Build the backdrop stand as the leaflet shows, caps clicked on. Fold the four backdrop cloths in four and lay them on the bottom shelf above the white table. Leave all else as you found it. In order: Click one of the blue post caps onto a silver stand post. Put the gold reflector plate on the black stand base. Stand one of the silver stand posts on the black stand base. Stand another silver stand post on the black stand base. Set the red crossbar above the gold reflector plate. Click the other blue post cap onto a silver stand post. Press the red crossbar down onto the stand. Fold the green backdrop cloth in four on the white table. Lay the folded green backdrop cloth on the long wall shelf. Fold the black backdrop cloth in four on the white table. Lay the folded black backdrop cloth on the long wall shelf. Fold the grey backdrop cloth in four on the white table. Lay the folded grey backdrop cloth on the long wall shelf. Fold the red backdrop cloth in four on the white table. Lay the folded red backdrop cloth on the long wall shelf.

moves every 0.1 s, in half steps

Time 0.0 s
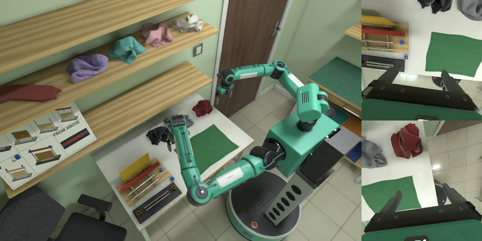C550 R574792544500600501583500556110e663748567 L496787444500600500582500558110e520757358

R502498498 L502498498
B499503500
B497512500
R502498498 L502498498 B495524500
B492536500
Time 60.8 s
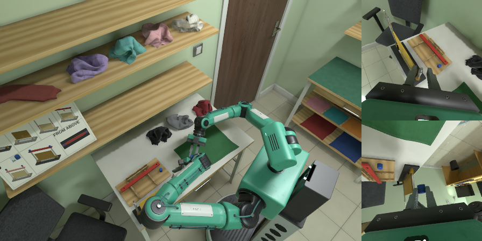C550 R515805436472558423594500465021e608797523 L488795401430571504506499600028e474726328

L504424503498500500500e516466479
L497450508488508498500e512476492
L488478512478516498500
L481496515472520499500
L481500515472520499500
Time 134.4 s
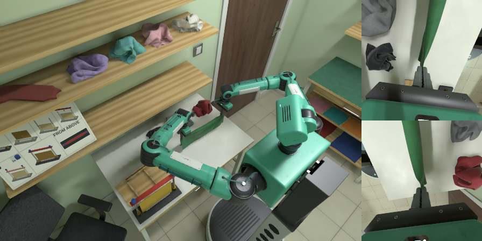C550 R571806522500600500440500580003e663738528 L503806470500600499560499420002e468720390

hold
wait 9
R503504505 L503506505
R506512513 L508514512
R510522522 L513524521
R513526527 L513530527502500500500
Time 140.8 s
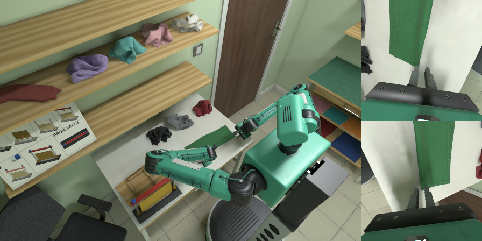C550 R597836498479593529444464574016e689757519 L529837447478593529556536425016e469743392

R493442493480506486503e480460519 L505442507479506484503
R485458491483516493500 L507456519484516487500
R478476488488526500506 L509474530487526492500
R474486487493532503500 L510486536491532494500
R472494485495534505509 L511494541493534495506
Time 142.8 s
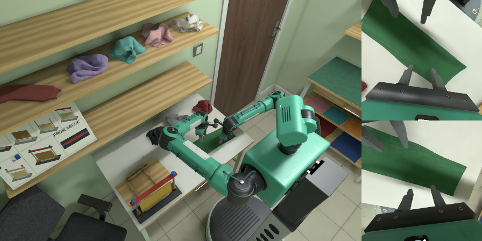C550 R568829485490598517550491586048e656771519 L539830488514599494450502413047e486734419

R471500482495536505503 L511498541493534495503
R471500482495534505500 L509500538495534495500
R468498484495534507503e472516487 L509498538495536495503
R470500484495534505500e472516487 L509498538492536497500
R472500485495532505500e474516487 L510498536492532497500
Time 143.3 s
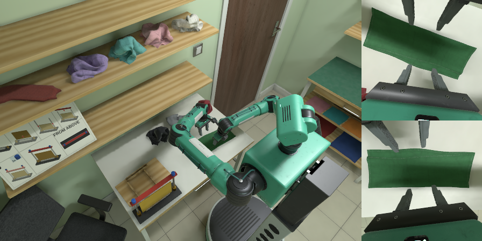C550 R560829481490598515575497566054e649776515 L541831498516597482425500433053e497740428

R480500486495524503500 L509498528496526497500
R486498489497516504500 L503496517498516498500
R493498495 L501498504
L500498500500502500500
hold
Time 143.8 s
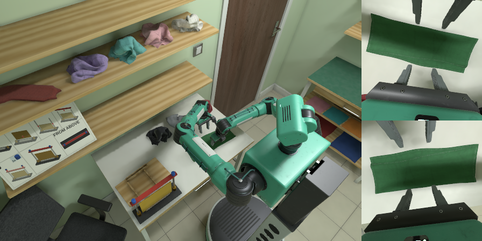C550 R558829479490598514581500559054e646778514 L542831502515597479419500442053e504742433

L500498498
hold
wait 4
R500506498 L503506496
R502518498500500500503 L507516495500498500503
R504530501 L512530492
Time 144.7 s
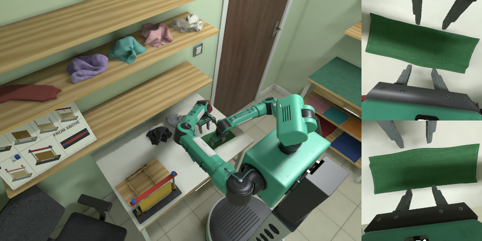C550 R558830480490598514581500559054e646779513 L542832502515597479419500441053e504743433

R504536501500502500500 L514536492502498500500e513520506
R504540501 L516542491502496500500
R504540501500502500500 L516538491
R504532501 L512532490500498500500
R502524498 L509522494
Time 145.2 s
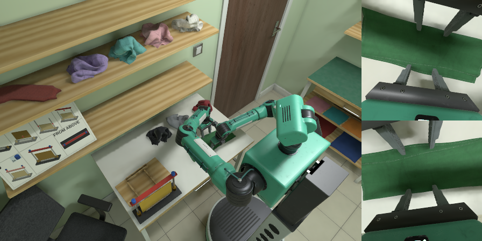C550 R559840480490599514582500557057e648783511 L546842500515597480421500439056e506749433

L505512495
R500502498
hold
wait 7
R500500498 L500500498
R498504498 L500502498
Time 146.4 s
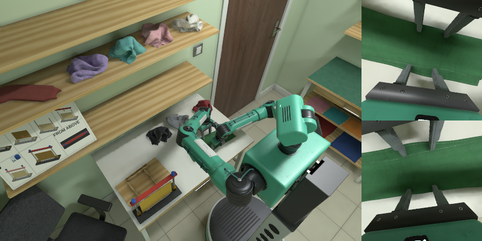C550 R559843480490599514582500558057e649784511 L547844500516597480421500439056e507750433

R500508498 L498504498
R500510498 L498506498
R500510498500500500497 L499506496
R498510498 L501506496
R500508498 L500504498
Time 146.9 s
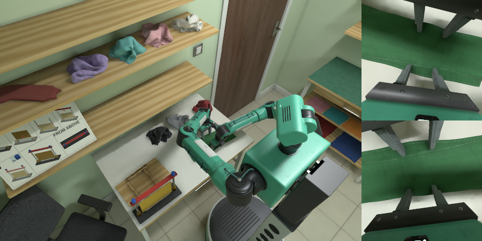C550 R559846481490599514582500558054e649785510 L547846500516597480421500439056e507751433

R500506498 L500504498
hold
hold
R500500498500500500503
R500500498500500500503
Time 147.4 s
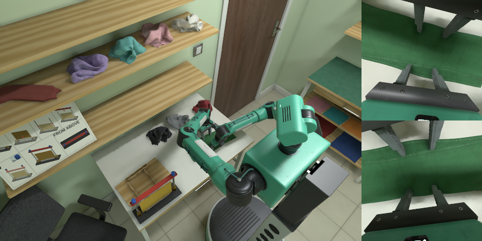C550 R559846481490599514582500558057e649785510 L547847500516597480421500439056e508752433

R500500498500500500497
hold
hold
L500500498
R500502498 L500504498
hold
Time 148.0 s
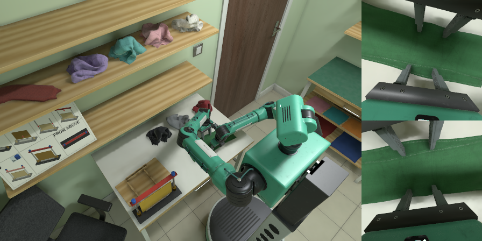C550 R559846481490599514582500558054e649785510 L547847500516597480421500439056e508752433

R500502498500500500503
L499500496500498500497
hold
R500502498500500500497 L500500498500500500500
L500500498
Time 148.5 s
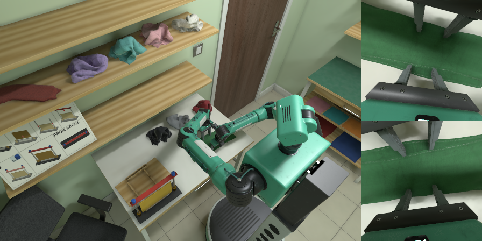C550 R559846481491599514582500558054e649785510 L547847499516597480421500438053e508752433

hold
hold
L500502498500500500503
R501502496500500502497 L500502498500500500497
hold
hold
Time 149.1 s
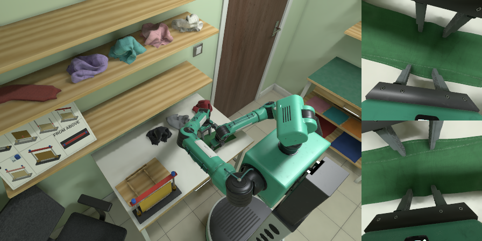C550 R559846480490599514582500558051e649785510 L547847500516597480421501439056e508752433

R500502498
hold
hold
R500502498500500500495 L501502496500500502495
hold
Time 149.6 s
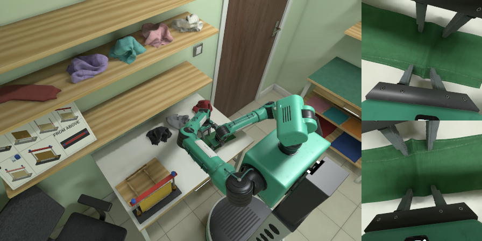C550 R559846481490599514582500558046e649785510 L547847500516597480421500439045e508752433

hold
hold
R498502498500502500495 L499502496500500500495
Re498494502
hold
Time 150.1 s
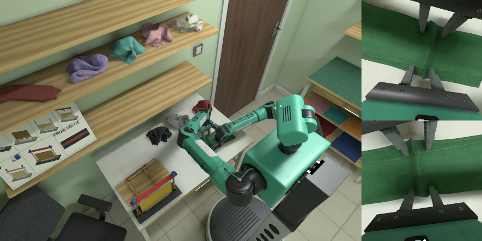C550 R559846481491599514582500557041e648785510 L547847500516597480421500439040e508752433

hold
hold
R500502498500498500495 L500502498498500500495
hold
hold
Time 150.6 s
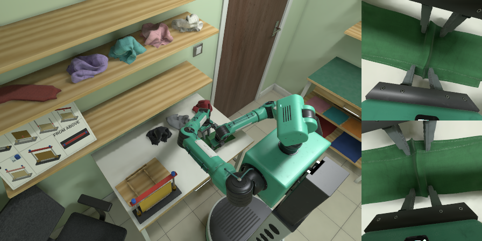C550 R559846481490599514582500558036e648784510 L547847500516597480421500439035e508752433

hold
R501502496500500500495 L499502496500500500495
hold
hold
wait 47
R500502498500500500495 L500502498500500502495
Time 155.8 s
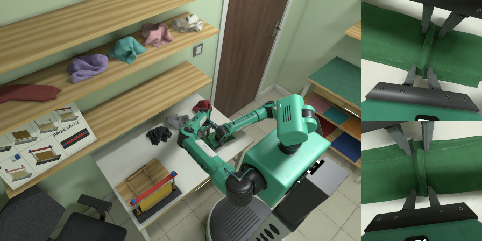C550 R559846481490598514582500557031e648784510 L547847500516597480421500439030e508752433

hold
R500502498500500500497 L499502496500500500500
L499502496
R501502496500500500497 L499502496500500500495
hold
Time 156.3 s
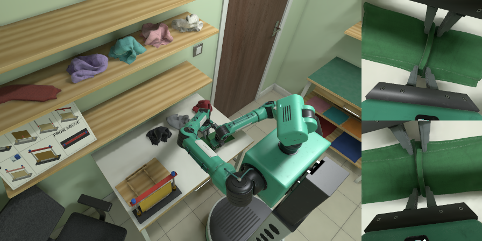C550 R559846481490598514582500557021e648784510 L547847500516597480421500439021e508752433

hold
hold
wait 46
R500502498500500500495 L500502498500500500494
hold
L499502496
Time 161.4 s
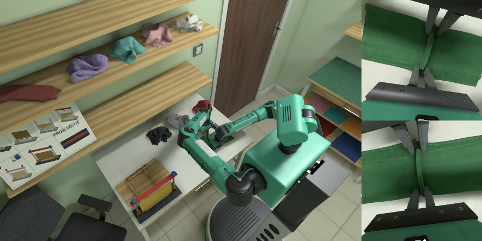C550 R559846481490598515582500557016e648784510 L547847500516597480421500439015e508752433

hold
R500502498500500500495 L498502498500500500495
hold
R501502496500500500497
hold
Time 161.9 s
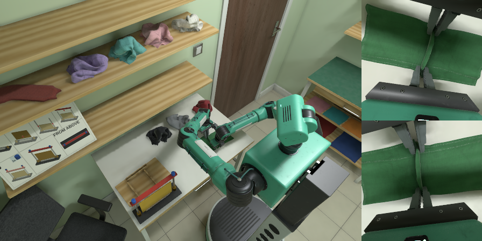C550 R559846481490598515582500557007e648784510 L547847500516597480421500439010e508752433

R503502496498500500497 L500502498500500500497
hold
R501502496500500500504
R501502496
R501502496500500498497
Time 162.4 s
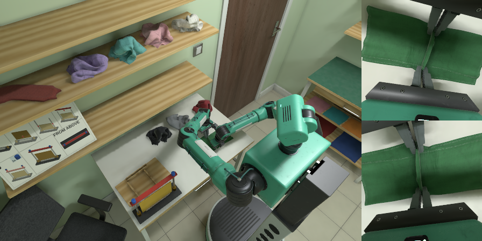C550 R559846481490598515582500557006e649784510 L547847500516597480421500439005e508752433

hold
R501502496500500500503
hold
hold
R500498498 L500498498
hold
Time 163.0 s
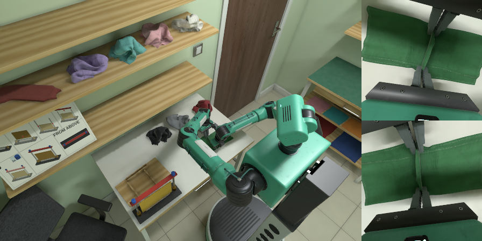C550 R559846481490598515582500557005e648784510 L547847500516597480421500439005e508752433

hold
hold
hold
R500500498500500500495 L500500498500500500495
hold
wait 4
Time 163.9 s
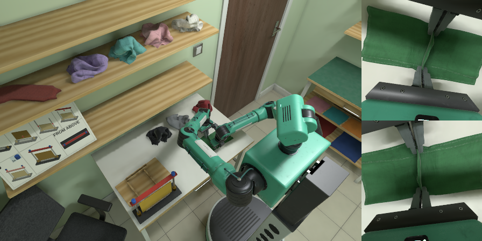C550 R559846481490598514582500557004e649784510 L547847500516597480421500439003e508752433

R501488496 L501488496
R503476494 L501476494
R503462492 L503462492
R504452491 L506452491
R506446491 L506448489
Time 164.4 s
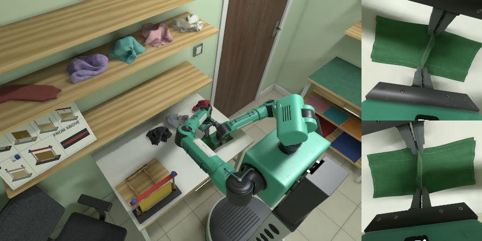C550 R559838479490598514582500557004e648783511 L548839499516597480421500439003e505748432

R506446491 L504446489e486466499
R506446491 L506446489e486464497
R506442491 L506442489e486464497
R508438487 L509438485e485468495
R509434485e488474512 L511434484e485464493
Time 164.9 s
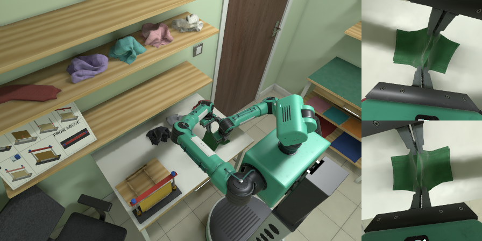C550 R561823477490598514582500557004e647778514 L550824496516597480421500439003e500738431

R509432483e486472512 L511432482e485462493
R509430483 L509430483e487462494
R511432484 L511432482e489464494
R509432483e481460515 L511432484e489464492
R506444487e482442521 L507444485e493470495
